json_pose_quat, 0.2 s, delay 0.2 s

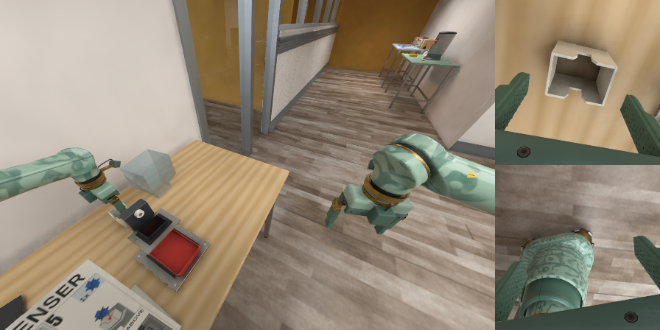R 421 -221 223, 0 0 -100, 0 -100 0, 110. L 453 544 101, 0 0 -100, -33 -94 0, 95. Base. Camera 171 13 609, 75 11 -66, 15 -99 0
{"right": {"position": [0.421, -0.221, 0.223], "rotation": [0.000, -1.000, 0.000, 0.001], "gripper": 0.110}, "left": {"position": [0.453, 0.544, 0.101], "rotation": [0.000, -0.986, 0.167, 0.001], "gripper": 0.095}, "base": [0.000, 0.000, 0.000]}

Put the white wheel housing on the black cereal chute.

{"left": {"position": [0.456, 0.540, 0.066]}}
